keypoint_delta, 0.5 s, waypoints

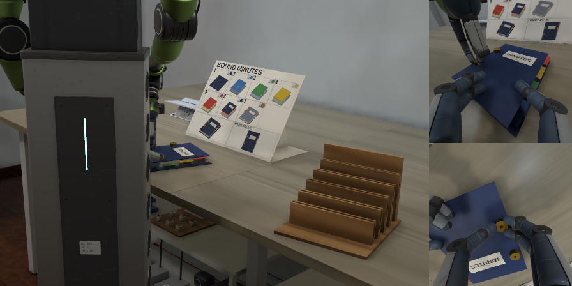R -195 523 1784, 1 100 4, -17 -4 98, 9, tips 0 -14 144, 12 13 146, -12 11 144. L -182 523 1680, 40 37 84, 87 15 -48, 50, tips 0 34 146, 12 -33 147, -12 -33 147. Base. Camera 565, 1 28 96, 100 -2 0

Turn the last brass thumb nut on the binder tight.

R495499505480499514527501470t500518492i500485494m500489495 L499504500501504498493500502t500503501i500500500m500500501 B500500500
